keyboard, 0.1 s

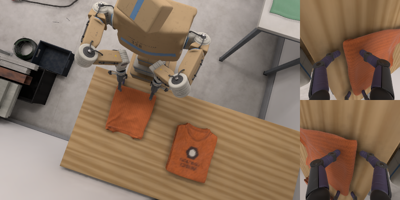R -197 1183 218, -10 88 -46, 20 47 86, 50, tips 0 -33 146, 0 33 146. L 20 1184 153, -18 88 -43, -34 -47 -81, 50, tips 0 33 146, 0 -33 147. Base. Camera 1216, 0 99 10, 100 0 0

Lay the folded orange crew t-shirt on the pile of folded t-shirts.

R> f1 s1 x7 thumb 0 5 0 index 0 -5 0 L> x7 thumb 0 -5 0 index 0 5 0
